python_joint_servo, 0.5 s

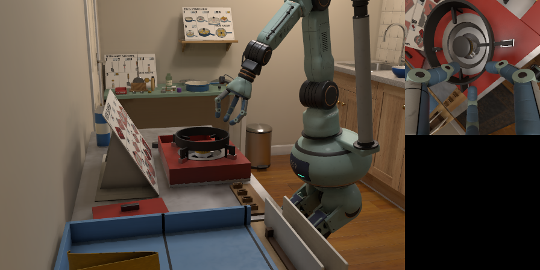R joints -19 -8 127 -26 26 -142, 411 106 187, 47 2 -88, -88 -1 -47, 46, tips 0 -31 146, 27 16 147, -27 16 147. Torso joints 180. Base. Camera 917 1371 535, -30 -91 -29, -95 31 0
arm.servo_j([-0.337, -0.134, 2.209, -0.453, 0.453, -2.470])
arm.gripper.move(0.046)
arm.move_thumb(0.000, -0.031, 0.146)
arm.move_index(0.027, 0.016, 0.147)
arm.move_middle(-0.027, 0.016, 0.147)
torso.move(0.180)
base.move(0.000, 0.000, 0.000)

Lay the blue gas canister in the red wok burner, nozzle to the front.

arm.servo_j([-0.343, -0.138, 2.193, -0.442, 0.475, -2.479])
arm.move_thumb(0.000, -0.030, 0.147)
base.move(0.002, 0.002, 0.000)
